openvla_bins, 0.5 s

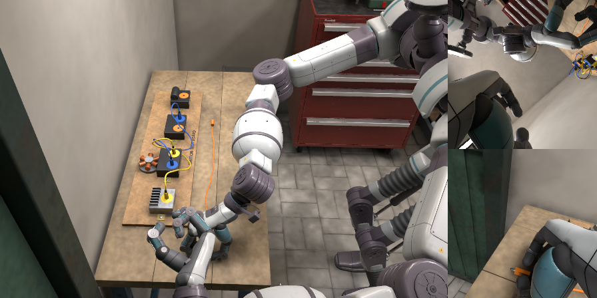R -49 298 1103, -4 92 38, -100 -4 -1, 10, tips 25 37 132, 26 81 136, 9 54 93. L -124 143 864, -68 -66 33, -72 48 -51, 11, tips 24 -36 133, 26 -80 135, 9 -54 92. Base. Camera 972, 1 -73 -68

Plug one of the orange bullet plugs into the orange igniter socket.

128 128 128 128 128 128 8 127 132 128 129 122 128 128 128 128 128 128 128 128 128 128 24 128 128 128 128 128 128 128 128 128 128 128 128
